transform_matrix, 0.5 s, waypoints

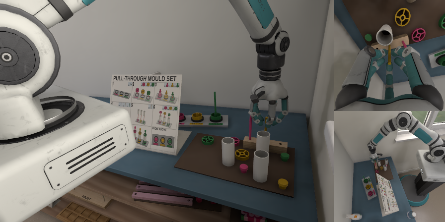R 651 -146 118, 0 0 -100, 83 56 0, 25, tips 0 -20 147, 19 -6 146, 12 17 147, -12 17 146, -19 -6 147. Base. Camera -2 -375 495, 61 67 -42, 68 -72 -13
matrix: -0.564 0.826 0.003 0.651 0.826 0.564 -0.001 -0.146 -0.002 0.002 -1.000 0.118; gripper: 0.025; thumb: 0.000 -0.020 0.147; index: 0.019 -0.006 0.146; middle: 0.012 0.017 0.147; ring: -0.012 0.017 0.146; little: -0.019 -0.006 0.147
base: 0.000 0.000 0.000

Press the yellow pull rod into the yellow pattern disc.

matrix: -0.564 0.826 0.003 0.650 0.826 0.564 -0.001 -0.146 -0.002 0.002 -1.000 0.119; gripper: 0.011; thumb: 0.000 -0.012 0.147; index: 0.014 -0.005 0.146; middle: 0.008 0.011 0.147; ring: -0.007 0.011 0.147; little: -0.012 -0.004 0.147
